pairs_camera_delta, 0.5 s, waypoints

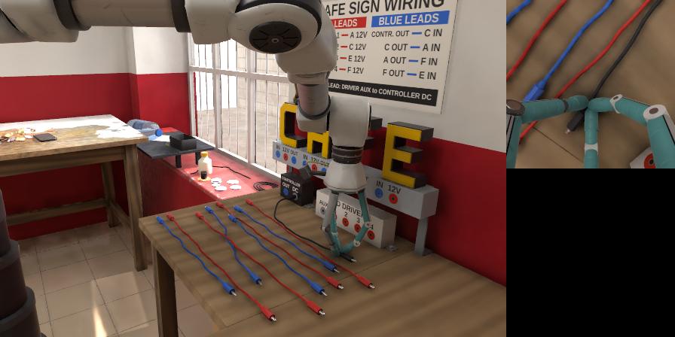R 186 176 842, 0 95 31, 72 -21 66, 0, tips 0 -10 199, 2 2 199, -5 4 197. Base. Camera 433, 0 -95 -30

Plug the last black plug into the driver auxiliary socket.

position x=-6 y=-18 z=+1 rotation rx=+0.0 ry=-2.8 rz=-1.0 grip=+20 thumb thumb_x=+0 thumb_y=+18 thumb_z=-6 index index_x=-23 index_y=-14 index_z=-12 middle middle_x=+17 middle_y=-10 middle_z=-8 | base forward=-1 left=+1 turn_left=+0.0
